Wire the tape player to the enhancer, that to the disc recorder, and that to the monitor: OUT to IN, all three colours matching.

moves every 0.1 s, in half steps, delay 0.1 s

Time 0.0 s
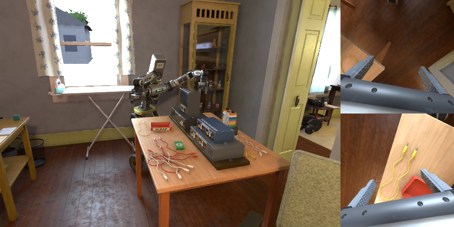C518 R441617633500600500565500576110e465559701 L586612759500600500565500576110e564569827

hold
R500496500 L500496500
R500486500e500486500 L500486500e500486500
R500470500e500470500 L500470500e500470500
R500456500e500458500 L500458500e500458500
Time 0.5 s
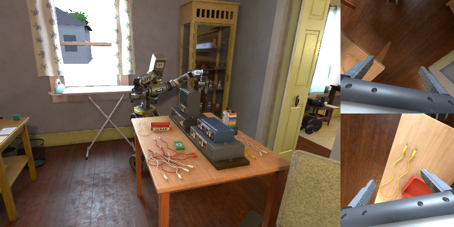C518 R441615633500600500565500576110e465558701 L586609759500600500565500576110e564568827

R500448500e498454500 L500450500e498454498
R500450500e498456500 L500450500e498454498
R498456500e500458500 L500454500e500458500
R500458500e500458500 L500456500e500458500
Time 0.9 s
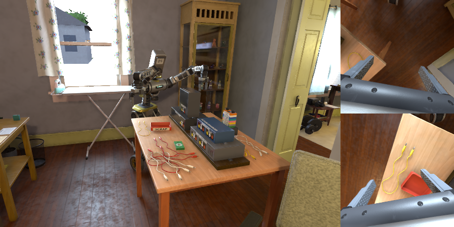C518 R441604633500600500565500576110e465548702 L586599759500600500565500576110e564558827

R500460500e500458500 L500460500e500460500
R500462500e500460500 L500462500e500460500
R500460500e500460500 L500462500e500460500
R500462500e500460500 L500462500e500460502
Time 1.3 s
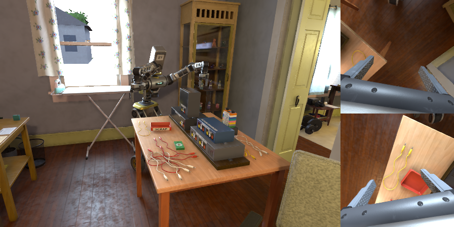C518 R441596633500600500565500576110e465540702 L586590759500600500565500576110e564550827

R500460500e500460500 L500460500e500460500
R500460500e500460500 L500460500e500460500
R500464500e502460500 L500464500e502462502
R500474500e504464498 L500474500e502464504
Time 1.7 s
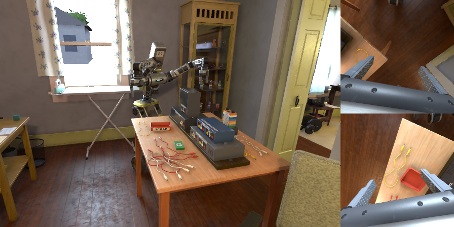C518 R441587633500600500565500576110e465531702 L586581759500600500565500576110e564541827

R500488500e502480500 L500488500
hold
hold
hold
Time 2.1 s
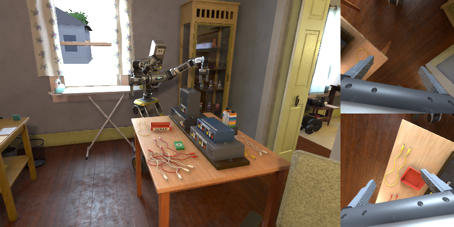C518 R441585633500600500565500576110e465526701 L586579759500600500565500576110e564536827

R500498500
R500498500500500502460 L500498500500498500460
R497494508503498510460 L500498502496488500460
R490488521508496521460 L499498506490474501460
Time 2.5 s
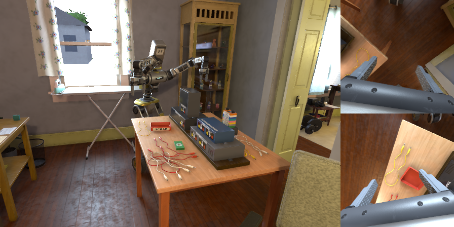C518 R441585634499600500565501576086e466526701 L586579759500600500564500577080e564536827

R485480534512496535463 L497498510486460501464
R482476542515494547500 L497496510484452502500
R481470548519496552500 L497494510482448502500
R479466552521498554500 L497494512482446504500
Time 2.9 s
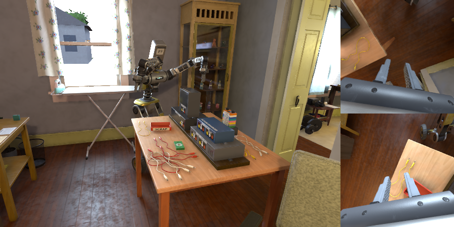C518 R438580641471595509560511579034e473530705 L586578761501599489538509592034e565537834

R481462554522502558500e549538523 L497494512480444506500e495500547
R483460556524504562500e546544522 L497494512480442506500e491500549
R486456558524506562500e544550520 L497494512480442506500e491502549
R488454558524510560500e540556518 L497494512479442506500
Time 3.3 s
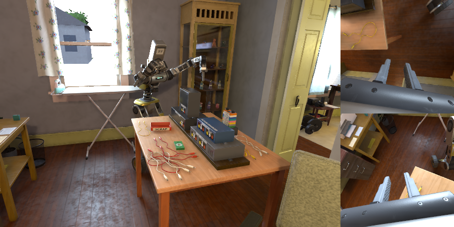C518 R434572653434572523554523581034e483539710 L585577764505597476497524597034e564537844

R494454557524512560500e536556515 L497492514479442508500
R499454554524514560500e531558513 L497492514479442508500
R505452554524518558500e525556512 L499494514479444508500
R511454553524522558500e521558508 L499494514479444508500
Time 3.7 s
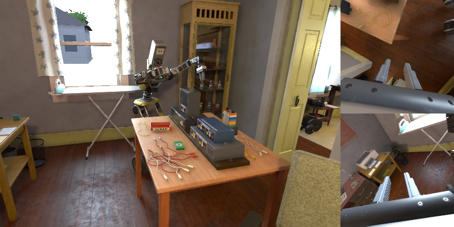C518 R433562665414532540549532581034e491550713 L585576767513593465456537582034e561539854

R519454554524526558500e517554506 L499492514477444508500
R528454556522528558500 L499492514477444510500
R536454555520532558500 L500494516475446511500e497532534
R545458552517536555500e506564497 L500494518475446511500
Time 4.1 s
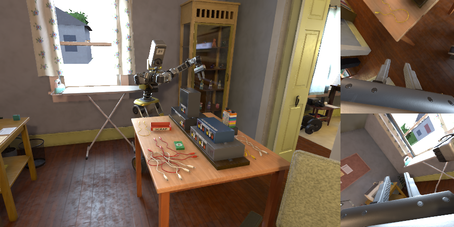C518 R437552677419488558549540577034e495562715 L584574770523587456426545550034e559542862

R553464549513540549500e499594492 L500494518475448511500e496520517
R559472548506540544500e488628485 L500492516475450511500e495520527
R565480548500542540500e465646475 L499492514475454509500e498526524
R571488547494544537500e446638467 L499498514477458508500
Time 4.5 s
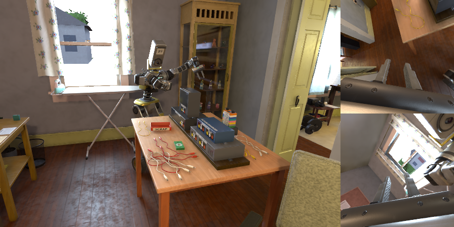C518 R449545687448459575554553566034e495582714 L584573774534580451411545511034e558548869

R577492545487546535500e434614460 L499496514477460508500
R583500546481548534500e423592453 L500494516473456511500
R591508545473550533500e416572448 L500494520469452511500
R593516543465548528500e416546442 L500494520469452511500
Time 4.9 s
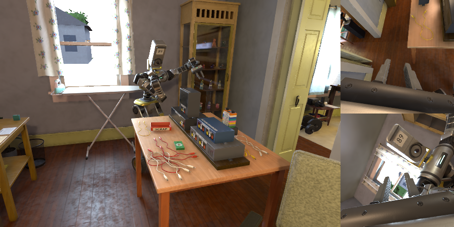C518 R469544699493463593555576535034e478610704 L584572777547572449412535469034e557554874

R592524537458546524500e422524443 L500494520469452511500
R590532531454542523500e432504446 L500494518467454509500
R589540525452538519500e437492448 L500496518467456509500
R593548521445536517500e436480446 L502496518469462509500e499524508
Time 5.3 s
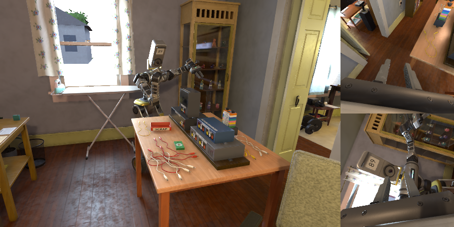C518 R486550706522492597547588497034e466613695 L584571781558565450424520438034e555557877

R596556515443534518500e438470446 L502496516471468507500
R593558509445530517500e445462449 L499498514477472506500
R591560505447526515500e453454454 L499498510482480506500
R591564503449524511500e464450461 L500498504490490503500
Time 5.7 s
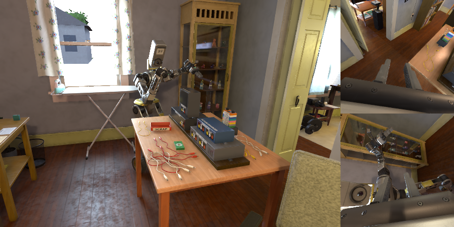C518 R508565709542538582529581448034e452605682 L584570785566558452441501419034e555561879

R593568501453520511500e475448468
R588568497457518510500e494452479
R584568496461516508500e518468494
R582568498465512508500
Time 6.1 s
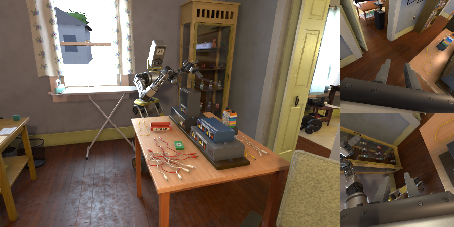C518 R525579709546563563516564425034e449598678 L584570785567557452442500419034e555562879

R580566498469510507500
R576562496473510507500
R572562497477510506500
R574566499476510504500
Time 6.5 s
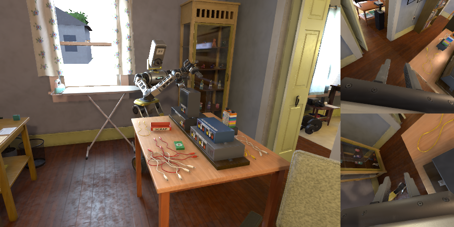C518 R542596709545579542507544411034e460596681 L584570785567557452442500419034e555561879

R574568499476510504500
R566560497480508504500
R560554498482506502500
R556554498482506502500
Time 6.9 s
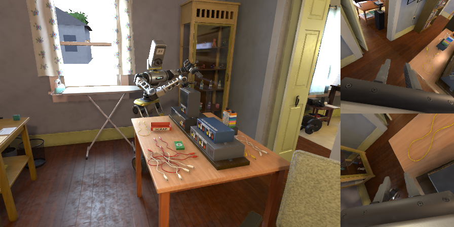C518 R555610709543585529501532405034e466596685 L584570785567557452442500419034e555561879

R554554499482506502500
R548550497484506502500
R540546498484504502500
R538546498484504502500
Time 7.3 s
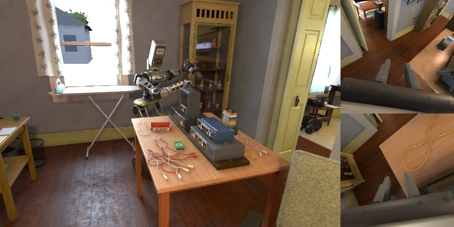C518 R565621708542589517497520402034e474596691 L584570785567557452442500419034e555561879

R538546496482504502500
R536548496482502502500
R534544497482502500500
R526536495484502500500
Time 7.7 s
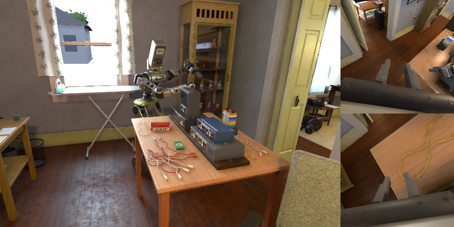C518 R573632708541591504495507400034e480596696 L584570785567557452442500419034e555561879

R518522496488500501500
R508510497494500501500
hold
hold
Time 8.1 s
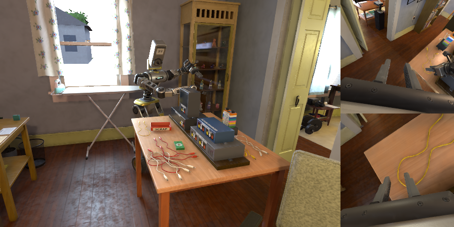C518 R576636707540591498495500400034e483596700 L584570785567557452442500419034e555561879

R500500500
R500504500500500500486
R500514500
R500526500502500500500
R500534502
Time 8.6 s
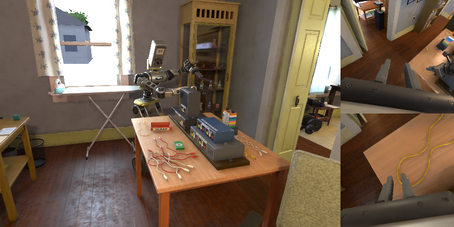C518 R576638707541591498495500400020e483597700 L584570785567557452442500419034e555561879

R500536502
R500530500
R500522500
hold
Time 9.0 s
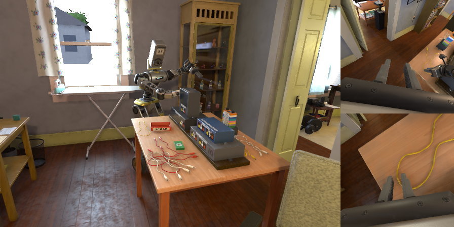C518 R576644707541591498495501400020e482599701 L584570785567557452442500419034e555561879

R500502500
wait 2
R500500500
R500504500
R500506500
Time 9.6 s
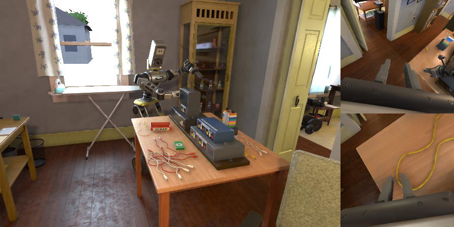C518 R576645707541591498495501400020e482600701 L584570785567557452442500419034e555561879

R500508500
R500506500
R500508500
R500508500
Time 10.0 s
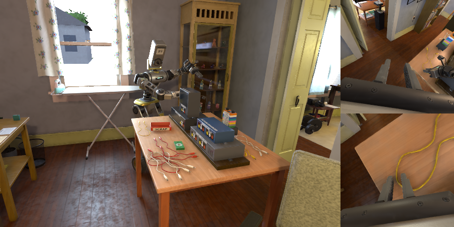C518 R576647707541591498495501400020e482600701 L584570785567557452442500419034e555561879

R500508500
R500506500
R500506500
R500508500
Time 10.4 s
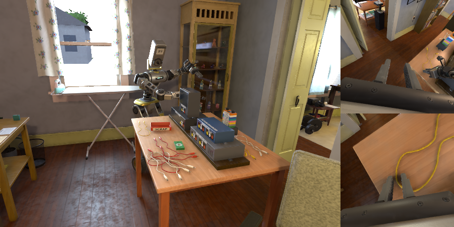C518 R576648707541591498495501400020e482601702 L584570785567557452442500419034e555561879

R500510500
R500500500
hold
hold
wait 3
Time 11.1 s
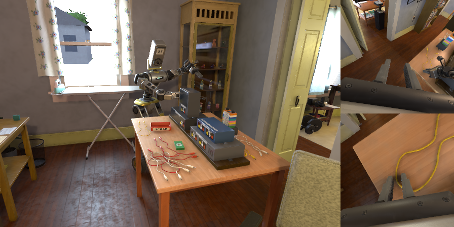C518 R576648707541591498495501400020e482601702 L584570785567557452442500419034e555561879

hold
R498500502
R498500502498500500480
hold
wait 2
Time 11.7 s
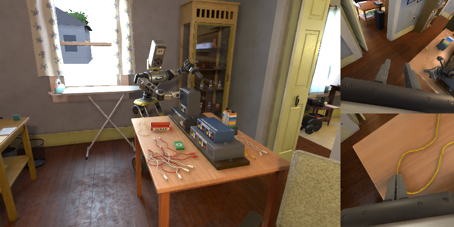C518 R576648708541591497495500400002e482601702 L584570785567557452442500419034e555561879

hold
hold
R500496500500500498506
R500492498
R502484498500500500506
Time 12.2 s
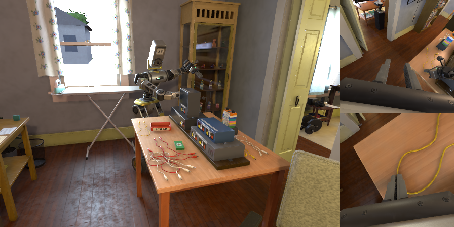C518 R576648708541591497495500400003e482601701 L584570785567557452442500419034e555561879

R502474496500500498500
R504462496
R503452494500500496500
R506440497501500494500
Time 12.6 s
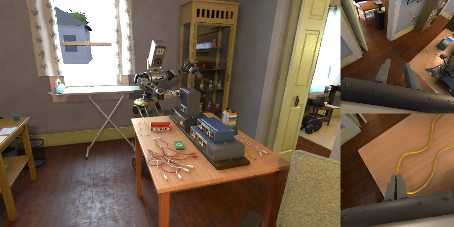C518 R577641707542591497495499400003e482599700 L584570785567557452442500419034e555561879

R504430496501500490500
R505418493499500488500
R505410491499500488500
R507400491499500486500
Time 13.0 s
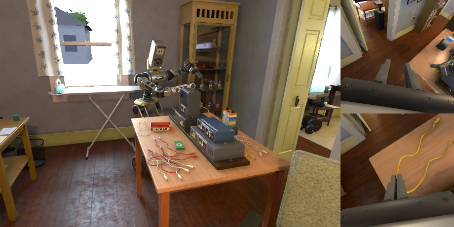C518 R578625705549587497495500400003e481594697 L584570785567557452442500419034e555561879

R507394491498500482500
R505390491500500480500
R505388491500500478500
R507388491498502476500
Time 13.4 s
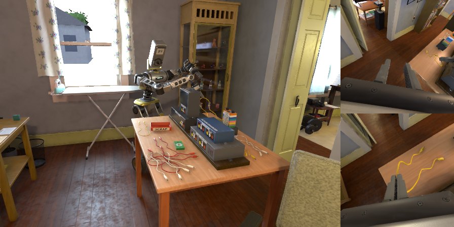C518 R579603704560580497495500400003e480586693 L584570785567557452442500419034e555561879

R507388493498502476500e495470492
R505388493498502476500e495472494
R503388492500502476500
R501388488497502474500
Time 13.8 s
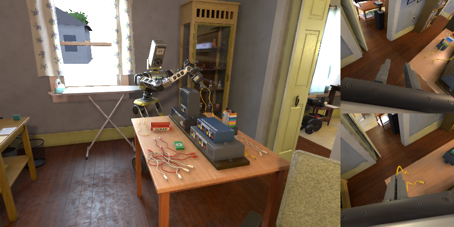C518 R580579702573568495493500400003e479579691 L584570785567557452442500419034e555561879

R497390488497502474500
R488394485498504476500
R478398482498506476500
R468408479498508478500
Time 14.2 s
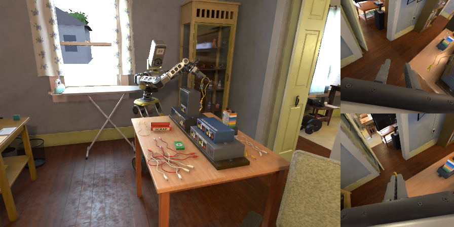C518 R578553699585552491490500400003e476570689 L584570785567557452442500419034e555561879

R458418478498510480500
R447430475498512482500
R437440470496514484500
R426450465497516488500
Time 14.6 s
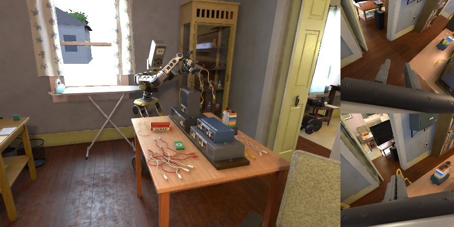C518 R568539694590541484483500402003e472567685 L584570785567557452442500419034e555561879

R418458464497516490500
R410470463499518492500
R404480459499518494500e443510472
R399488458497518494500
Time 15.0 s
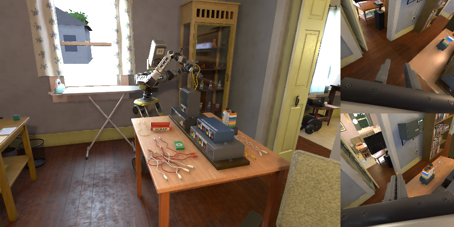C518 R550530686590534472470500404003e461566679 L584570785567557452442500419034e555561879

R399492458498520496500
R399496458500520498500
R401496456500520498500
R405498449500520498500
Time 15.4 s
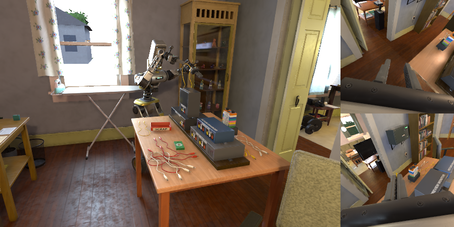C518 R528529677586530459457500410003e447568673 L584570785567557452442500419034e555561879

R410502443500520500500
R419506436500522500500
R431508431500522502500
R444512425502522502500
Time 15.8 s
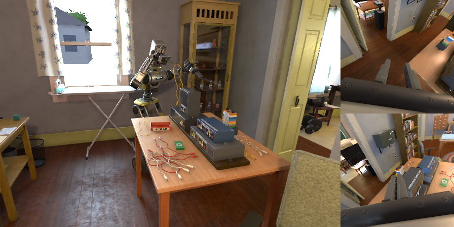C518 R510529664579529446444500417003e431570671 L584570785567557452442500419034e555561879

R456518420502520504500
R467522413504520504500
R479524406505522506500
R492528402505522506500
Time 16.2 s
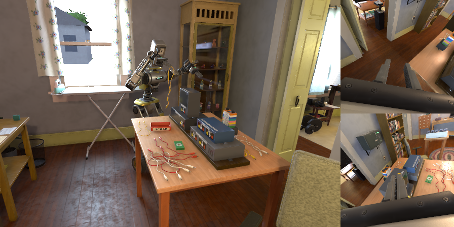C518 R501533647569533436432501427003e422573671 L584570785567557452442500419034e555561879

R504532399507520505500
R512534400509518507500
R516534402509518507500
R521532407507516505500
